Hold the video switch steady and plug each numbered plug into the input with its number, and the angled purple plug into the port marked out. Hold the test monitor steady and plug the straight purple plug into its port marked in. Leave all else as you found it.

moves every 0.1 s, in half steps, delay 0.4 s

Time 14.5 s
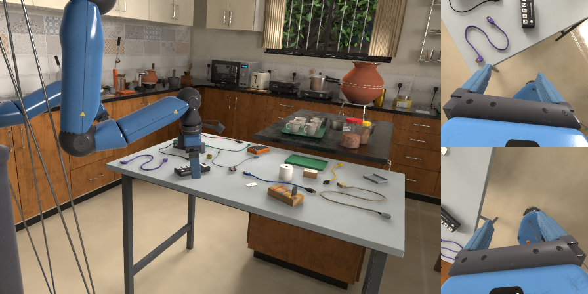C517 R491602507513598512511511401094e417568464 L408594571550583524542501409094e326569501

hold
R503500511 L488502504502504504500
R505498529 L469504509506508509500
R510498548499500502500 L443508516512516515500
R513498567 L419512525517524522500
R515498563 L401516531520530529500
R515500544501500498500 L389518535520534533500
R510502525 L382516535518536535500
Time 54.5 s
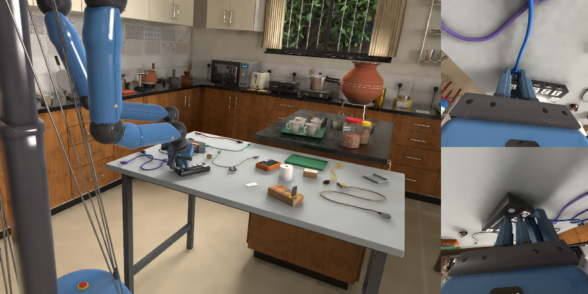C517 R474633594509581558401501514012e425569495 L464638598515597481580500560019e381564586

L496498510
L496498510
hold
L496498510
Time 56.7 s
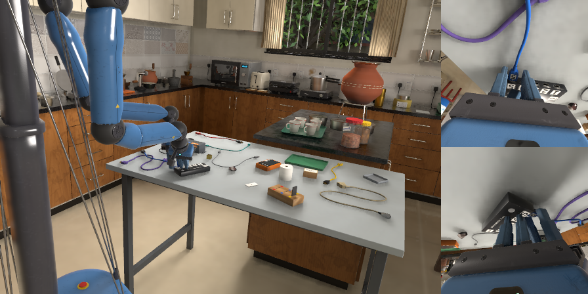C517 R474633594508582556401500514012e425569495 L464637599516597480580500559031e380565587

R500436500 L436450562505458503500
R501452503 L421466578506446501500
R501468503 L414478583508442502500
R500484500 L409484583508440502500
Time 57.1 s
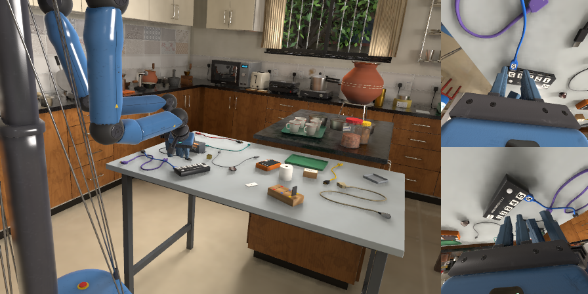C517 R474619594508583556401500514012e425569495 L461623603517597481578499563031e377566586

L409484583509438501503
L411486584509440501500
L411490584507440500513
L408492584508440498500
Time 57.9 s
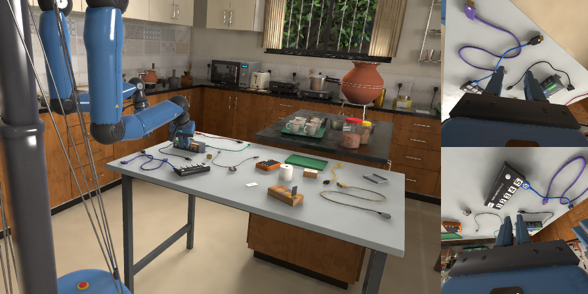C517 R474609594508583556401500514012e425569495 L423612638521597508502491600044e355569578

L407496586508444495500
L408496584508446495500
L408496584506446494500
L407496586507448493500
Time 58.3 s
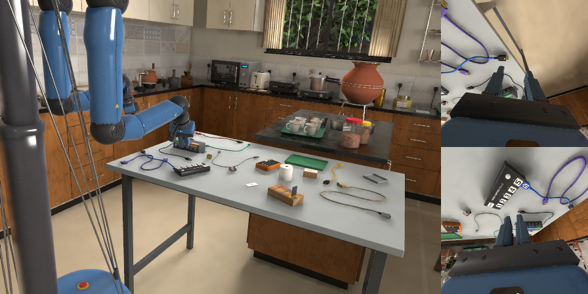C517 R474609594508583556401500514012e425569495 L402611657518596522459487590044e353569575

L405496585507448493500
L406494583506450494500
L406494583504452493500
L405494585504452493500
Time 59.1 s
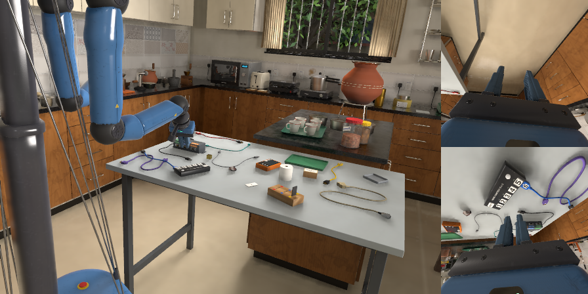C517 R474609594508583556401500514012e425569495 L361608693504592538406490533044e356568590

L406494581506456494500
L414494574505460496500
L425496564502464497500
L445496548502474497500
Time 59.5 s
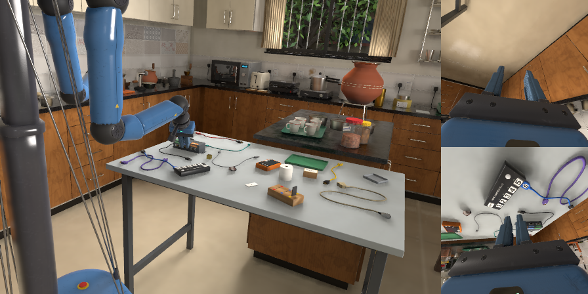C517 R474609594508583556401500514012e425569495 L341607712495591540400495498044e353564607

L465498530502484497500
L482498515503490499500
hold
hold
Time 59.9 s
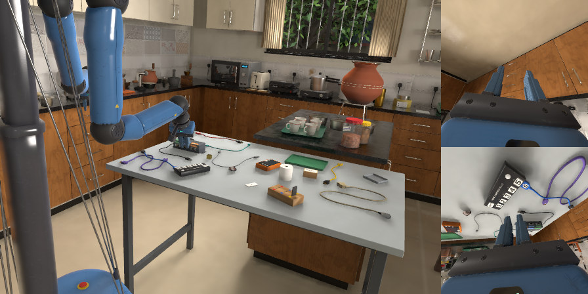C517 R474609594508583556401500514012e425569495 L323606727487591539405499470044e347556624

hold
hold
hold
L498500499
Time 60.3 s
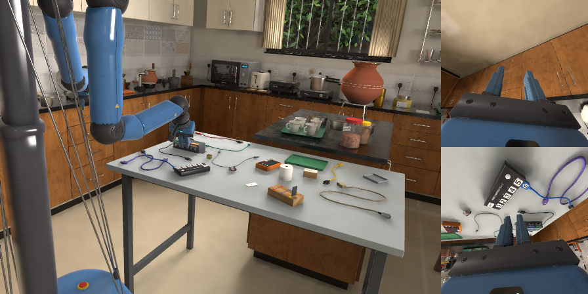C517 R474609594508583556401500514012e425569495 L320606730485591540407500464044e345553628

L497500498
hold
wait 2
B500497497
B500487488
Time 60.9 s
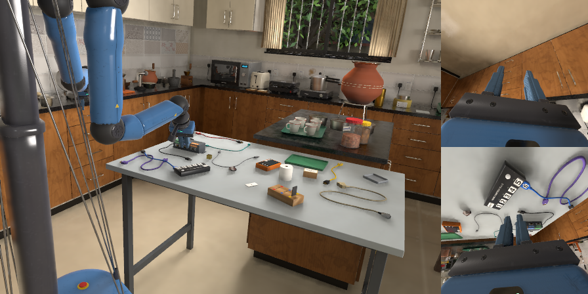C517 R474609594508583556401500514012e425569495 L320606730485591540407500464044e345553628

B500472475
B500459464
B500450456
R509500489 B500446452
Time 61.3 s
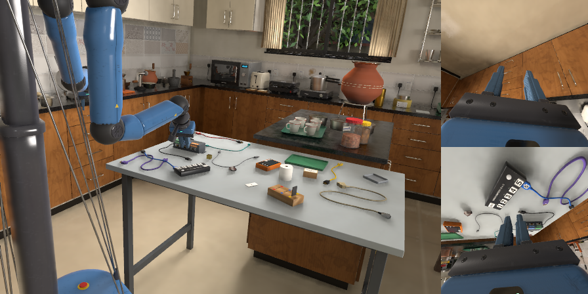C517 R475609593508583555401500515012e425569494 L322607730486591540406500465044e345553628

B500445451
L494500501 B500450455
B499459462
B499470472
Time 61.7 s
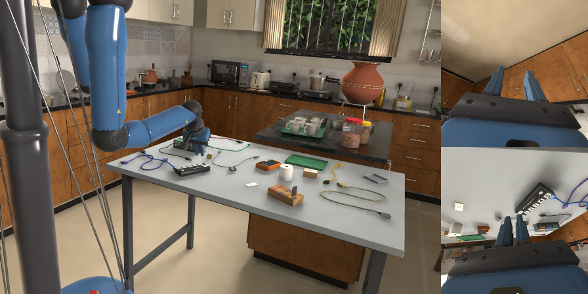C517 R495609566515583554404500527012e433569477 L359606720490591541403500476044e367553618

B500484485
B501496495
B503500497
B507500494
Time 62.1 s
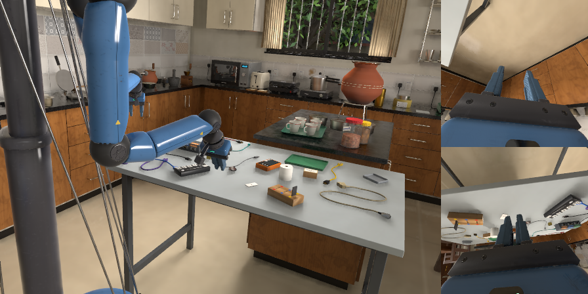C517 R513609533521583552408499539012e440569453 L398605704495590542401500489044e394553601

B511500491
B513499488
B516498485
B519498482
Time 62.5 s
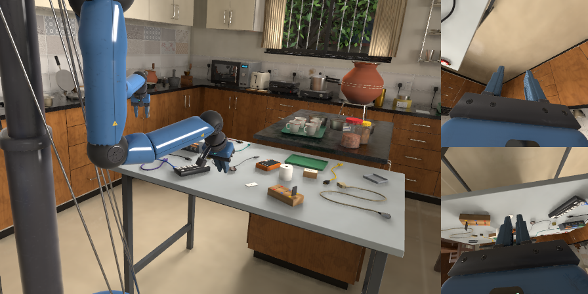C517 R515609530523583551409500541012e441569448 L404606703497591542400500491044e400553598

B522498479
B524498476
B527499474
B529498472
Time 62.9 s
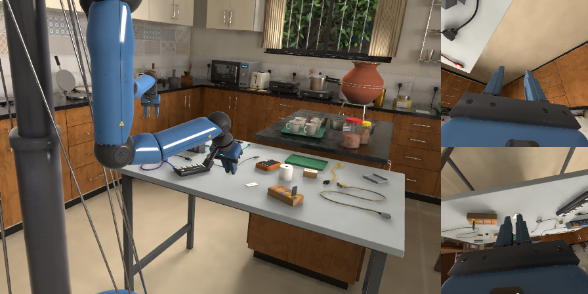C517 R523609527525583551411500545012e444569449 L419606705498590543400500496044e409553600

B531497469
B533497467
B536497466
B537497465
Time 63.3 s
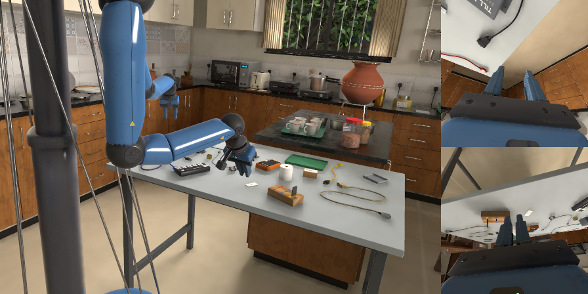C517 R535609523529583548414500551012e451569450 L446606707502591542400500503044e427553603

B538497463
B539496462
B540496461
B540496460
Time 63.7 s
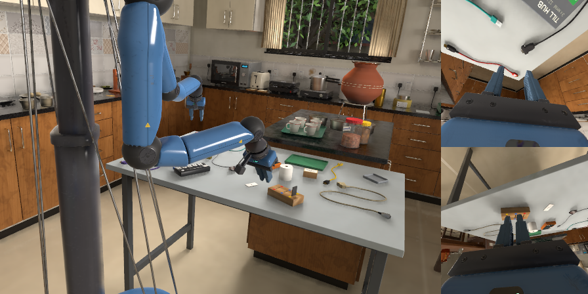C517 R553609514534583545420500560012e461569450 L482606707506591542401500514044e452553605

B541496460
B541496461
B540497461
B540497461
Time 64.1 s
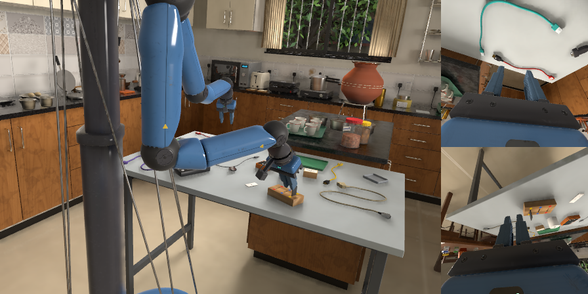C517 R571609502539583541428500569012e472569449 L524606702511591541403500525044e482553605

B539496462
B538496463
B537497464
B535497466
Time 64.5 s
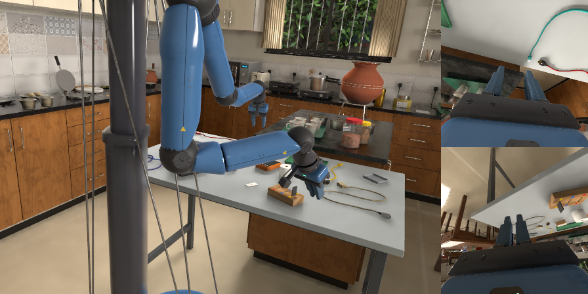C517 R588609487543583536437500577012e484569447 L567606691516591539407500537044e513553600

B533497468
B531498470
B529498472
B527498474
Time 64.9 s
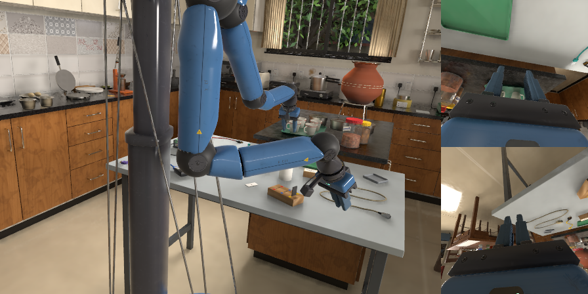C517 R603609471547583531446500584012e495569444 L605606676520591537412500547044e541553592

B524498476
B522498479
B519498482
B516499485
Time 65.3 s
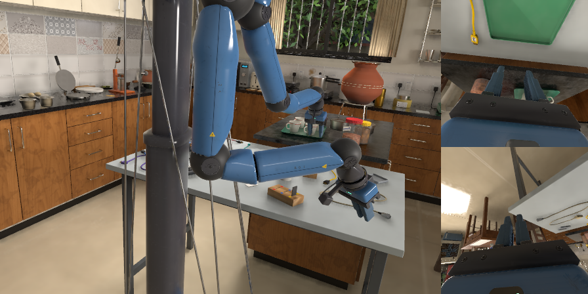C517 R613609458550583526454500589012e503569440 L634606662523591535417500555044e563553584

B512500487
B509500491
B506499494
hold
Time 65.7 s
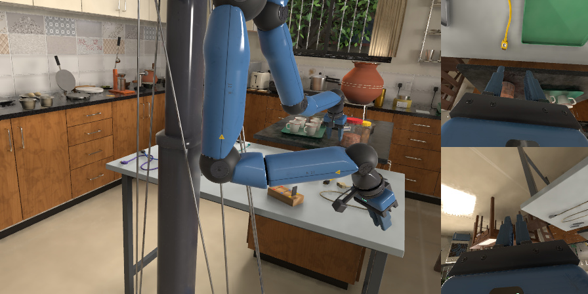C517 R619609447551583523460499592012e509569437 L653606650526591534420500560044e578553576

hold
hold
hold
hold
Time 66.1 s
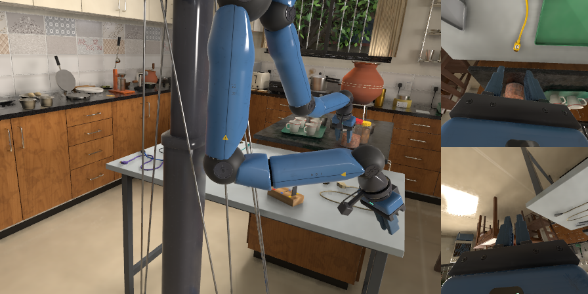C517 R621609444552583522462500593012e511569436 L660606645526591533422500562044e585553572

hold
hold
hold
hold
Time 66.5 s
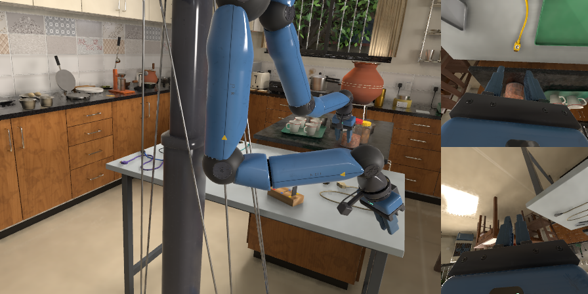C517 R621609444552583522462500593012e511569435 L660606645527591533422500562044e585553572

R500502500 L500500500
R500510500e500512500 L500512500e500512500
R500526500e500528500 L500528500e500528500
R500540500e500538500 L500542500e500540500
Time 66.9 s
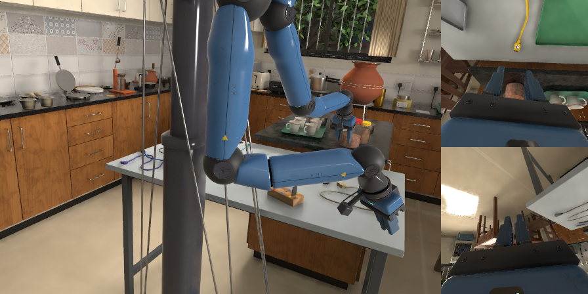C517 R621609444552583522462500593012e511569435 L660606645527591533422500562044e585553572

R500550500e498540499 L500548500e500540500
R500548500e498540499 L500546500e500540500
R500540500e500540500 L498540499e500540500
R500536500e500540500 L500538500e500540500
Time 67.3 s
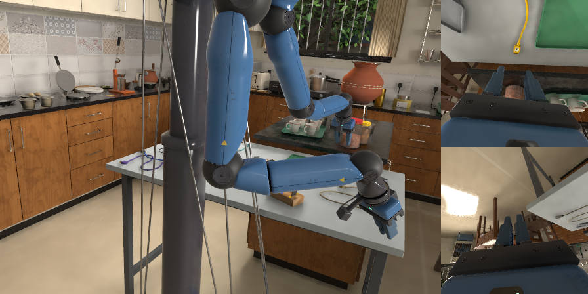C517 R621614444552583522462500593012e511572435 L660611645527591533422500562044e585556572

R500538500e500540500 L500538500e500540500
R500534500e500540500 L500532500e500540500
R500520500e500532500 L500518500e500534500
hold
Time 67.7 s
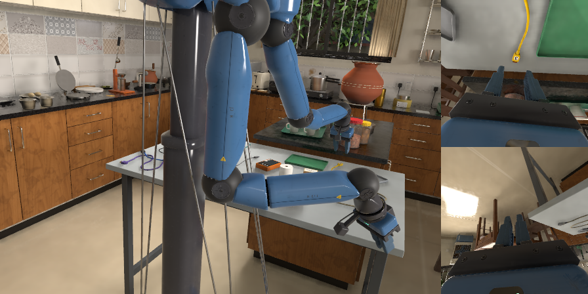C517 R621624444552583522462500592012e511581435 L660621645527591533422500562044e585565572

hold
hold
hold
hold
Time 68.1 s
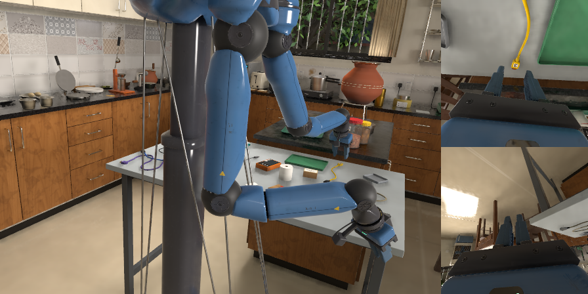C517 R621630444552583522462500593012e511589435 L660627645526591533422500562044e585574572

L499502502
hold
hold
hold
hold
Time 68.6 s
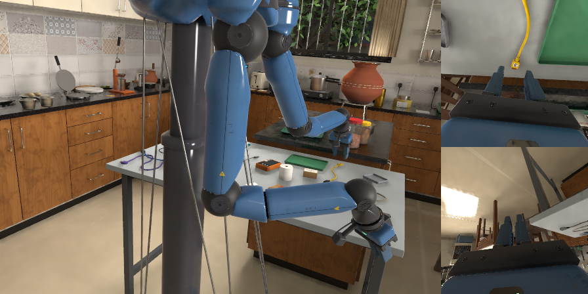C517 R621630444552583522462500593012e511589435 L660626645527591533422500562044e585574572

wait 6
R492498483501508503500 L497488482500502500500
R484494462500518504500 L497476463499506502500
R473492437500528507500 L495464443499512502500
R464492417501538510500 L494454426500516500500
R457490403500544512500 L493448409497518501500
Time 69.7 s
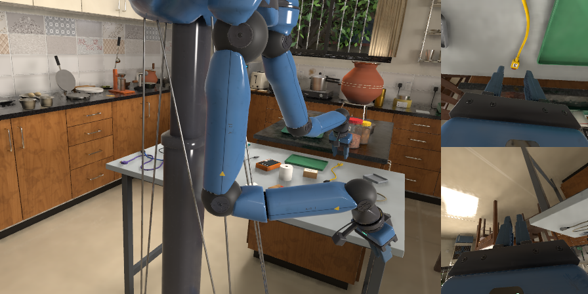C517 R621630444552583522462500592012e511589435 L660627646527591533422500562044e585574572

R453488393500548512513 L491444400497520501500
R452488391500550512500 L491446396497522501500
R452488391500550512532 L492452392497524501500
R449488391499548509500 L491458389497526501500
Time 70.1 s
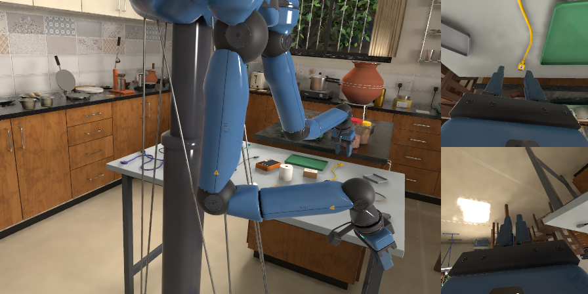C517 R616628431551585511482498598012e508589436 L659619634529591531427500569044e581578565

R449486391500548507500 L490464386499528502500
R451486390500546507500 L487472384499530502500
R453486389499544506500 L485478383497534501500
R451486392500544504500 L486486381497536501500
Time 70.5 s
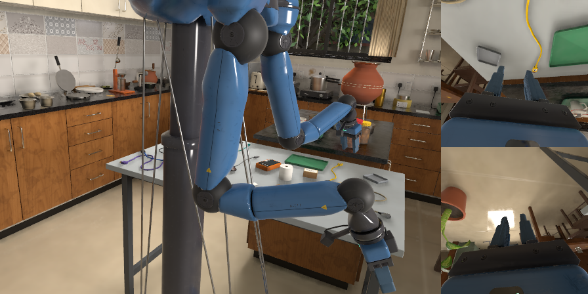C517 R605626407544590494519497598032e506589439 L657607611533591524440501580044e575583556

R451484392500542504500 L487490379500538500500
R452484391500540504500 L486490378500542500500
R452484391501540503500 L485488380500544500500
R451484392499538502500 L486484381501546498500
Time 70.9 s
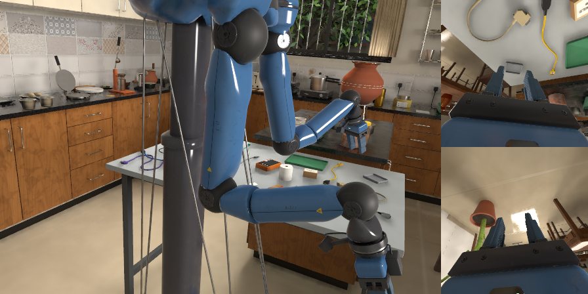C517 R594623383536592481552498586044e510589439 L654600585538591516460501591044e569586548

R453486393499536502500 L487480379499546497500
R451484392497536501500 L489476381498544496500
R451484392496536502500 L490476383498540496500
R451484392496536502500 L492480392498534499500
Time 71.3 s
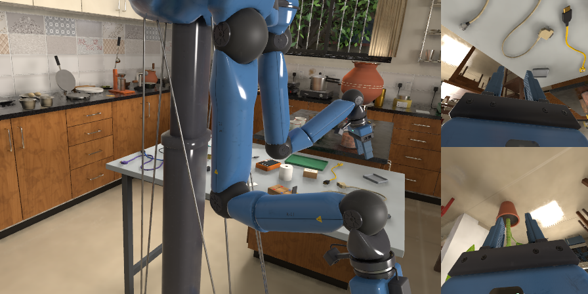C517 R583619359526592472576498566044e518589433 L651597559541591504489500599044e562588541

R454484396497534501500 L493486404498530499500
R457486406497530501500 L495490429497522498500
R462488420497526501500 L496494453497514498500
R470490442497520501500 L499496478498508499500
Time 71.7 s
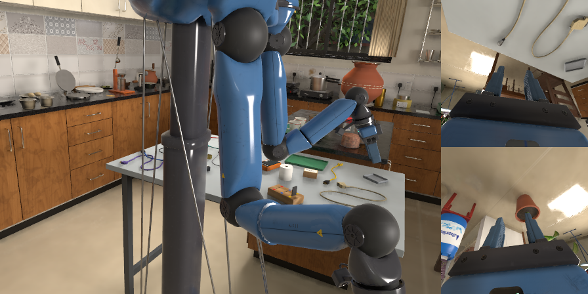C517 R572616335517592465591500542044e524588421 L648592532543590491522499598044e560588538

R481492462497512501500 L500498496
R493494481497506501500
hold
R500500500
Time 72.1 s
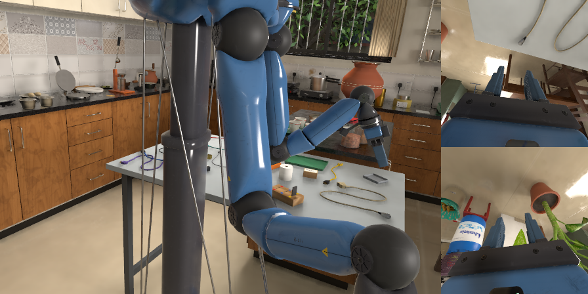C517 R563614315508592461598500520044e527584407 L646590516542589483538500592044e561588536

hold
hold
B500500502
B500499507
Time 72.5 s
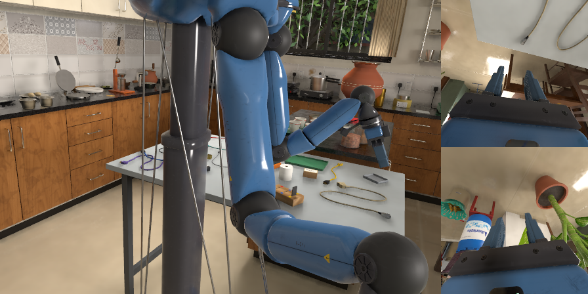C517 R560612309505591460599501514044e528583404 L646590516541589482539500592044e561588536

B500498512
B501498517
B501498522
B501497526
B501496531
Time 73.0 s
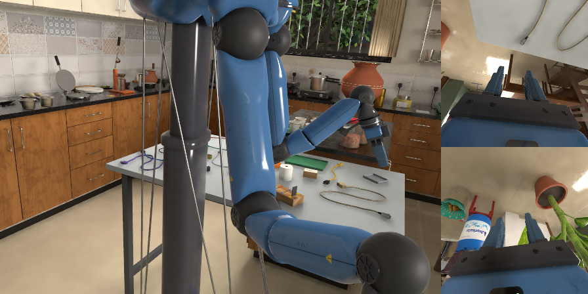C517 R562613310505591460599501515044e529583404 L646590517542589483538500592044e561588536

B501496536
B501496540
B502495544
B502494548
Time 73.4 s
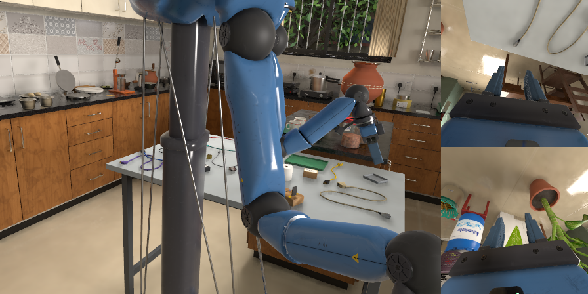C517 R574613312508591460598501522044e535583404 L644590524543589485532500595044e558588538

B502494552
B502494556
B502493560
B502493563
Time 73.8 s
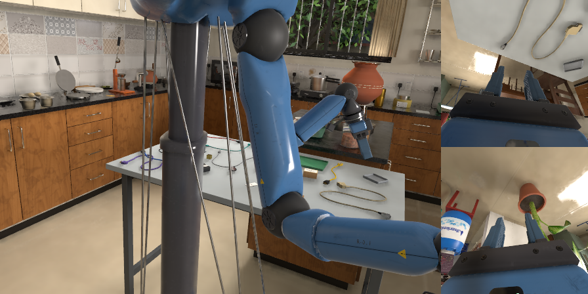C517 R595613319513591461594501534044e545583405 L639590538544589491520500598044e552588541

B502493566
B503492569
L500500500 B503491572
B503492574
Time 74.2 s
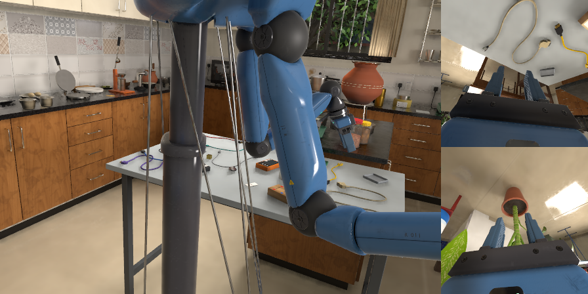C517 R624613333519591464587501549044e560583409 L630590556545589498503500600044e543588544

B503492576
B503491579
B503491581
B503491581
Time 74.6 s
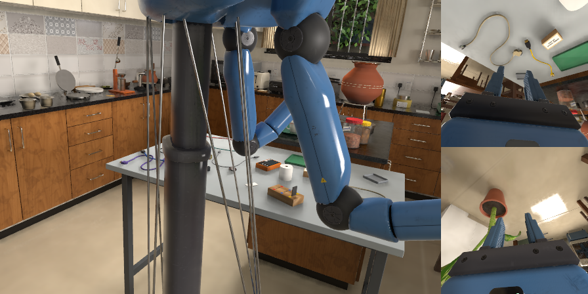C517 R656613357527591469574501567044e577583418 L614590576544589508482500598044e532588546

B503491582
B503490583
B503490584
B503490584
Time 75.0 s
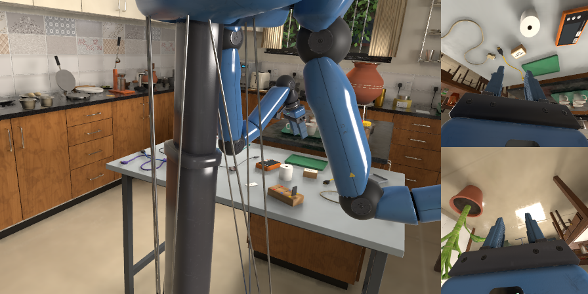C517 R685613392533591477556501583044e594583432 L591590595541589519458500591044e518588545

B504491585
B504491584
B503491583
B503491583
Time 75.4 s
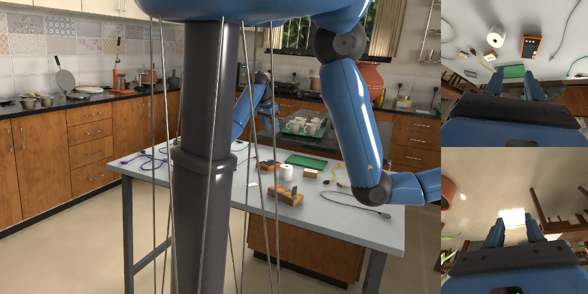C517 R705613435538591486533501594044e607583450 L562590607535589528436500577044e505588540

B503491581
B503491579
B503491578
B503491576
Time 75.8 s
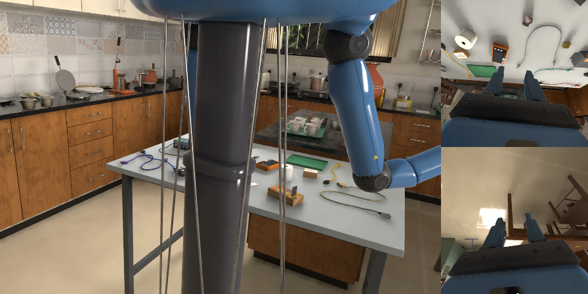C517 R714613483540591496507501600044e615583472 L531590611526589537418500558044e493588532

B503491573
B503492571
B502493569
B502493566
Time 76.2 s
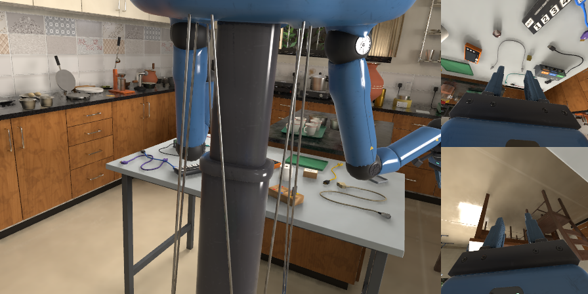C517 R710613529540591506482501598044e617583494 L501590608516589542407500536044e484588522

B502493562
B502493558
B502494555
B502494552
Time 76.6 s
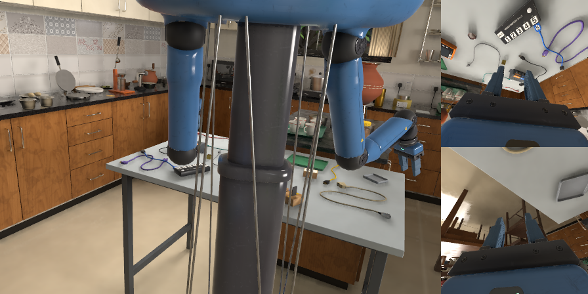C517 R698613568538591515461501592044e615583513 L476590599507589545401500514044e478588511

B502494548
B501495543
B501496538
B501496534
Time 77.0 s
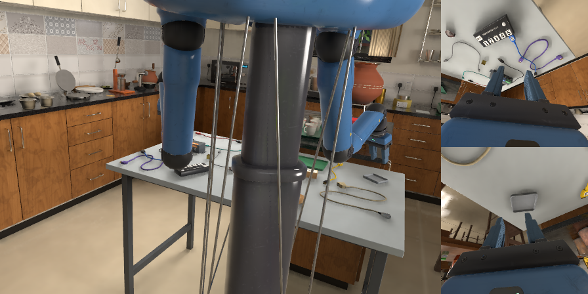C517 R680613598534591522444501583044e609583529 L457590587498589545400500496044e476588502

B501496530
B501497526
B501498521
B501498515
